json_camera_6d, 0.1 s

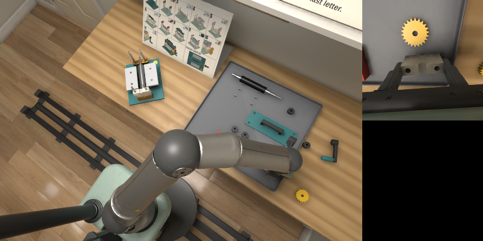R 338 180 859, 13 30 95, 88 41 -25, 71. Base. Camera 958, -14 -29 -95
{"arm": {"position": [0.338, 0.180, 0.859], "rotation": [0.461, -0.864, 0.204, 0.877, 0.408, -0.253], "gripper": 0.071}, "base": [0.000, 0.000, 0.000]}

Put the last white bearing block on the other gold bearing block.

{"arm": {"position": [0.338, 0.180, 0.859], "rotation": [0.461, -0.864, 0.204, 0.877, 0.408, -0.253], "gripper": 0.059}, "base": [0.000, 0.000, 0.000]}
